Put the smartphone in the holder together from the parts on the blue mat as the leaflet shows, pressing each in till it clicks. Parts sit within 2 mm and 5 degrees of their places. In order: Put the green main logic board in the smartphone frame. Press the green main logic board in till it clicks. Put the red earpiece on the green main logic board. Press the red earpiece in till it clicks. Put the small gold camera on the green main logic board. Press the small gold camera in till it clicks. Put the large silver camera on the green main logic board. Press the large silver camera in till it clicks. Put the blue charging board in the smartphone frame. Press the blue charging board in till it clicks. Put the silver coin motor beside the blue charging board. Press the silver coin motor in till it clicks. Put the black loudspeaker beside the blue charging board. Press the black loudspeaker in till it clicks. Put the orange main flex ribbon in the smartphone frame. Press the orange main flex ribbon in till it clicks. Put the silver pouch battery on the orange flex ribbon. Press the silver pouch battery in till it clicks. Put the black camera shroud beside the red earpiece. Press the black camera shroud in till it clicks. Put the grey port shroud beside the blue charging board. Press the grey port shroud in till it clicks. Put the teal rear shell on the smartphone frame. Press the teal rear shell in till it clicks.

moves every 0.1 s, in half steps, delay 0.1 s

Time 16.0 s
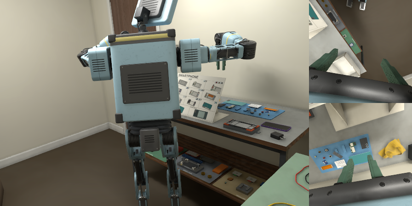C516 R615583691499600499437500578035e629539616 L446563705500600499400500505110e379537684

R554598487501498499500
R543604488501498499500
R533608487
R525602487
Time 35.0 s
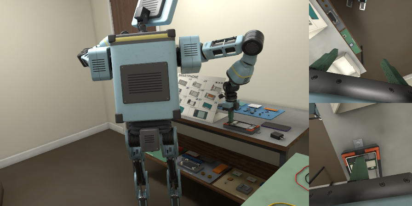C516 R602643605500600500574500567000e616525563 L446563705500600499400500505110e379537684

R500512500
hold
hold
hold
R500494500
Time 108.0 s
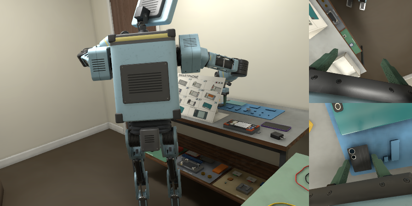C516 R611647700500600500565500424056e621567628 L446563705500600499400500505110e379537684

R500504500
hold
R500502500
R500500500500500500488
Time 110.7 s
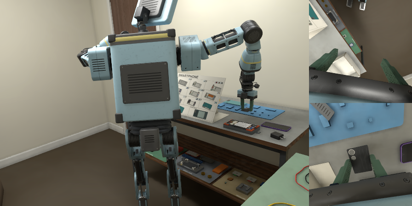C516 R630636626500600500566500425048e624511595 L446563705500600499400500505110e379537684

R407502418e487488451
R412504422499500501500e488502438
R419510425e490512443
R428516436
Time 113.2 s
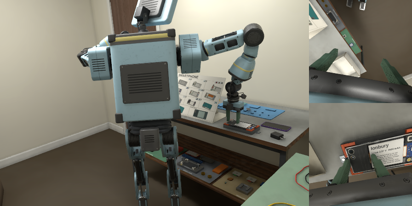C516 R604642603500600500566500425054e622516578 L446563705500600499400500505110e379537684

R496496496
R493500493
R494500495
hold
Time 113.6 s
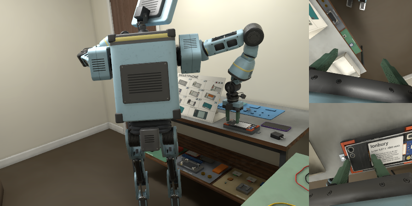C516 R603642602500600500566500425054e621516577 L446563705500600499400500505110e379536684

hold
R499500501500500500465
hold
hold
hold
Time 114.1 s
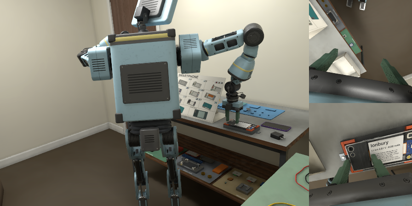C516 R603642602500600500566500425054e621516577 L446563705500600499400500505110e379536684

hold
hold
hold
hold
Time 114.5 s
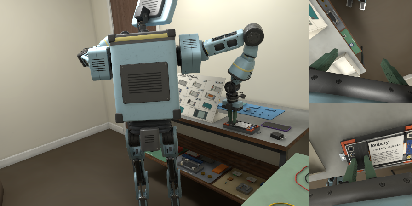C516 R603642602500600500566500425019e621516577 L446563705500600499400500505110e379536684

R500502500
R500506500
R501510499
R501512499
R501516499
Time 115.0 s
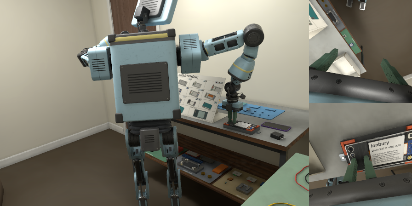C516 R603642602500600500566500425019e621517577 L446563705500600499400500505110e379536684

R500522500
R501526499
hold
hold
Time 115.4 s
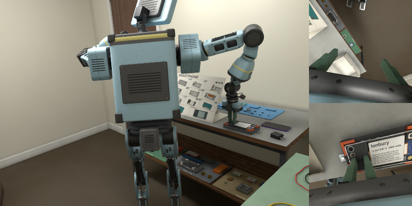C516 R603643602501600500566500425019e622518577 L446563705500600499400500505110e379537684

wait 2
R500504500
R504482504499500501513
R525468520
R548462540499496501500
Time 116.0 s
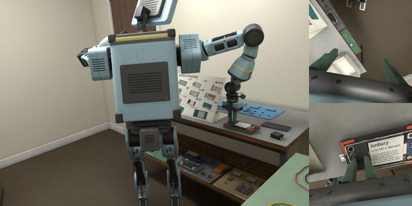C516 R604640603500600500566500425030e621513578 L446563705499600499400499505110e379536684

R564476554499490501500
R573490565499484501500
R573496565500480503500e511486584
R568498566499480504500e509498565
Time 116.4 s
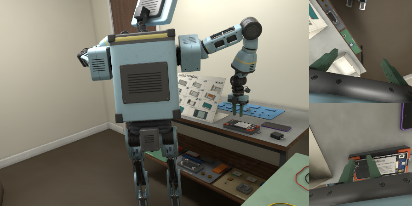C516 R618636615499600498573500431032e622508594 L446563705499600499400500505110e379536684

R563498564497480503500
R564498576499476504500
R567498587498472506500
R564500600498470506500
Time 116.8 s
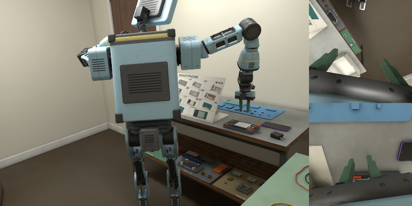C516 R632636630496600496583502445032e625515598 L446563705500600499400500505110e379536684

R560500607498470506500
R553502609498470506500
R549504611499472507500
R544512604499478504500
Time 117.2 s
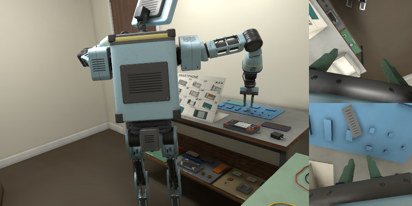C516 R645636653491599493593506465032e629534604 L446563705500600499400500505110e379537684

R541524590497486503500
R526528561
R512526529499498501500
R505516507
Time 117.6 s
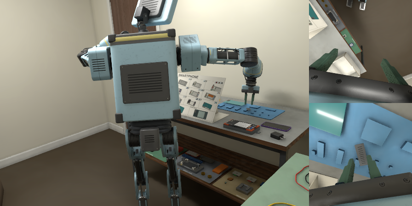C516 R652641670489599491596509473032e628553613 L446563705499600499400500505110e379537684

hold
R501502499500500497500
hold
hold
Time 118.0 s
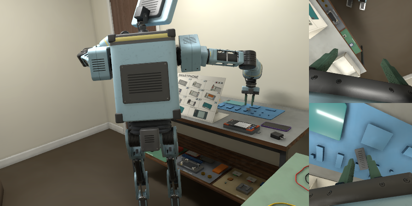C516 R652642670489599491596508473032e628553614 L446563705500600499400500505110e379537684

R498500493
R498498485497500500500
R498498485
hold
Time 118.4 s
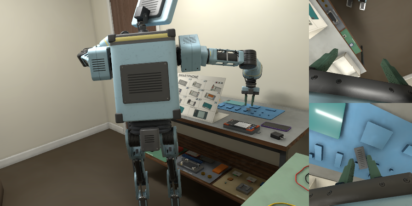C516 R652642668489599489596508473032e628552613 L446563705500600499400500505110e379537684

hold
hold
R500512500
R499524499
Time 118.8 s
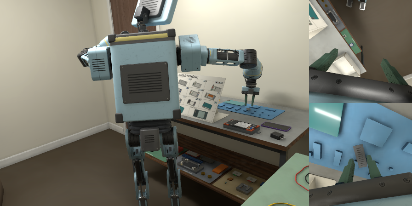C516 R651642668489599489596508473032e628552613 L446563705500600499400500505110e379537684

R497526497
R497520497
R499514499
R499510499
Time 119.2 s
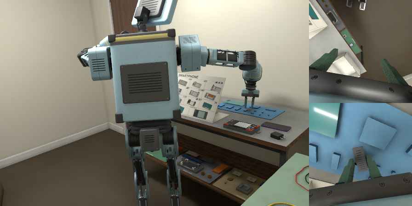C516 R651647667489599489596508473032e627555613 L446563705500600499400500505110e379537684

hold
R500502500
hold
R500500500500500500490
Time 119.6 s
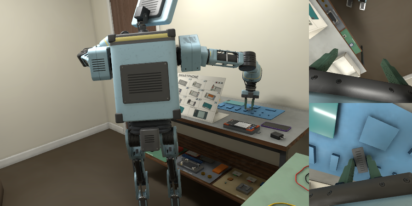C516 R651648667489599489596508473032e627555614 L446563705500600499400500505110e379537684

hold
hold
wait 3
R500488500
R500474497
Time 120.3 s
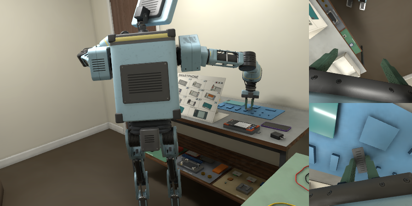C516 R651648667489599489596508473026e628554613 L446563705500600499400500505110e379537684

R495456482
R488446460500504497500
R479456428500510497500
R470472404500516497500
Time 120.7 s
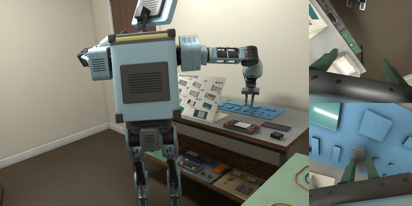C516 R649638661491599490596506471026e629538606 L446563705500600499400500505110e379537684

R468488391501522496500e491396459
R467496390501524496500
R465500389501526496500
R467502387502526494500
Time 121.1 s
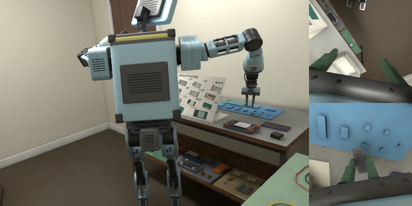C516 R642636638493599492590503456026e627518599 L446563705500600499400500505110e379537684

R468500389502526494500
R468500391502526494500
R468502391504526496500
R468502389504526496500
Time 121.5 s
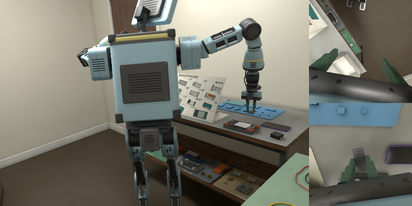C516 R634636614496600496579501439026e623507596 L446563705500600499400500505110e379537684

R468502391502524494500
R467504393501520496500
R472508402503512497500
R476512419503506497500
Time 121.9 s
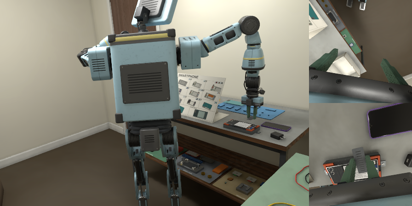C516 R627636591499600498568500427026e621505591 L446563705500600499400500505110e379537684

R483514447
R493514475500500500500
R501508493
hold
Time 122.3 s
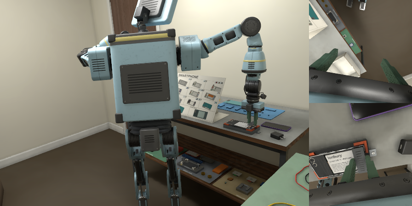C516 R624639581500600500567500426026e621508588 L446563705500600499400500505110e379537684

hold
R500500500
hold
R497504500
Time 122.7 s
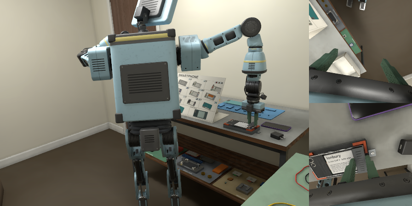C516 R625639581500600500567500426026e621508588 L446563705500600499400500505110e379537684

R496506499
R496510499
R499512499
R500510500
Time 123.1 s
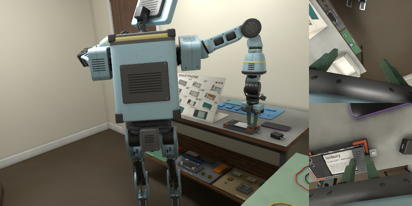C516 R624641581500600500567500426026e623510590 L446563705500600499400500505110e379537684

R501506501
hold
R500502500
hold
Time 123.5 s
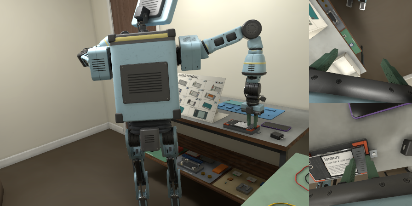C516 R624642581500600500567500426026e623511591 L446563705500600499400500505110e379537684

hold
hold
R500500500500500500510
R500500500500500500506
hold
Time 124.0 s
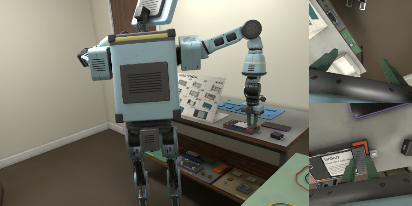C516 R624642581500600500567500426033e623511591 L446563705500600499400500505110e379537684

hold
R500498500
R500496500
R499496499
R497498497
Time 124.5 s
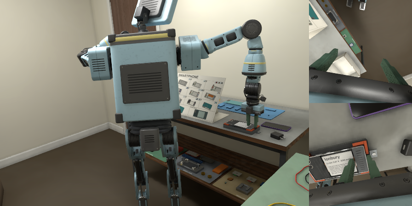C516 R624642581500600500567500426032e623510591 L446563705500600499400500505110e379537684

R498500496
hold
R500500500
hold
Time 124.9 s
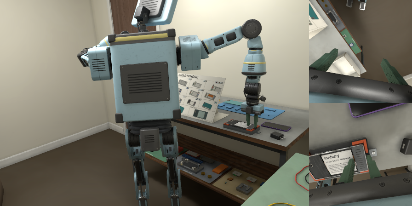C516 R623642581500600500567500426032e623510590 L446563705500600499400500505110e379537684

R500500500500500500469
hold
hold
hold
hold
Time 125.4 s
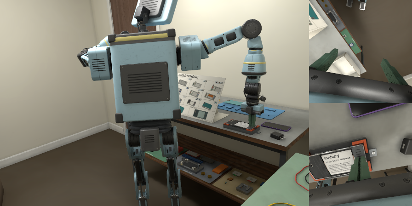C516 R624642580500600500567500426000e623510590 L446563705500600499400500505110e379537684

hold
R500502500
R500506500
R500512500
R500514500
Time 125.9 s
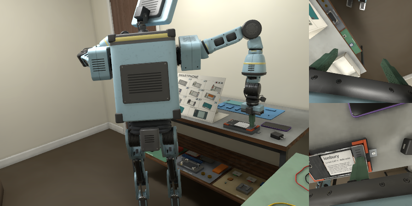C516 R624642580500600500567500426000e623511591 L446563705500600499400500505110e379536684

R500518500
R500522500
R500524500
hold
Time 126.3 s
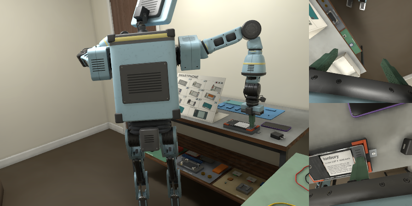C516 R623643580500600500567500426000e624512591 L446563705500600499400500505110e379537684

hold
hold
R500502500
R503480505500498500540
R513466530500496500540
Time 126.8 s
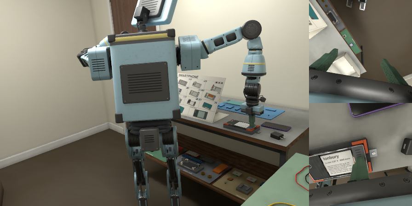C516 R624641581500600500567500426002e623510591 L446563705499600499400499505110e379537684

R522464560500490500540
R531476589500468500540
R540488605500446500540e500492524
R546496613500430500538e503508500
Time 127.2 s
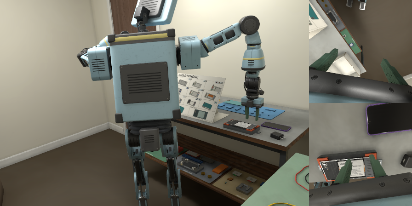C516 R630636598500600500582500443060e621505595 L446563705500600499400500505110e379537684

R548498615501422499500e508524485
R545498612501420499500
R545498612500420500500
R543500614500418500500
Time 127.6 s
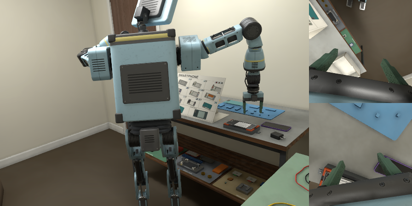C516 R640636622500600500600500499083e624512593 L446563705500600499400500505110e379537684

R543500614501418499500
R545500612501422499500
R545500609501428499500
R540500603500448500500
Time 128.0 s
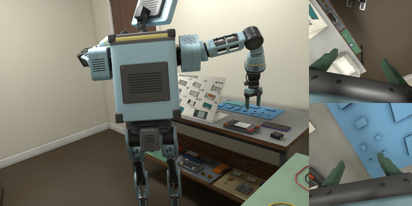C516 R650636647500600500584500555083e628526598 L446563705500600499400500505110e379537684

R535500587499470499500
R523500561
R512500532501496499500
R505500512
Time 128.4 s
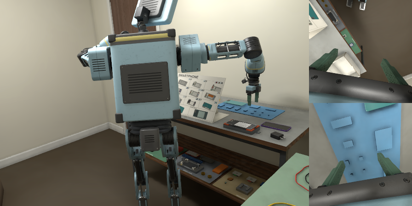C516 R656636661500600500575500566083e629536604 L446563705500600499400500505110e379537684

hold
hold
R500500500
R499500504
R493500523
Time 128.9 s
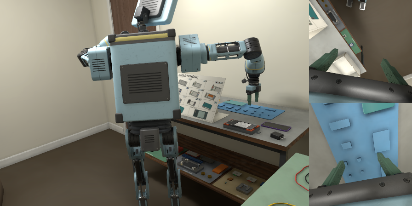C516 R656636662500600500575500566083e629537604 L446563705500600499400500505110e379537684

R484500548
R472500580
R464500604
R462502618
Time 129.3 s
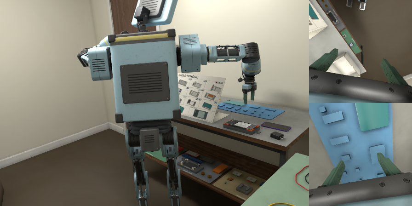C516 R650636677500600500575500566083e629547612 L446563705500600499400500505110e379537684

R461506618500500500500
R462514608e470562588
R469522592500500500500
R481524561
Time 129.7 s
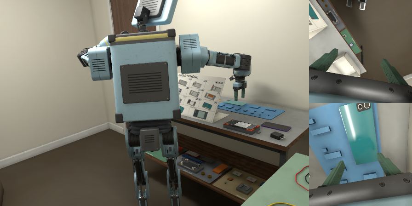C516 R643639701500600500575500566083e622561630 L446563705499600499400500505110e379536684

R492524525
R499514504
hold
hold
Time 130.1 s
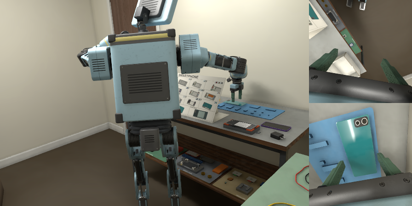C516 R642642704500600500575500566083e620564634 L446563705500600499400500505110e379537684

hold
R503510500
R504522501
R501524501
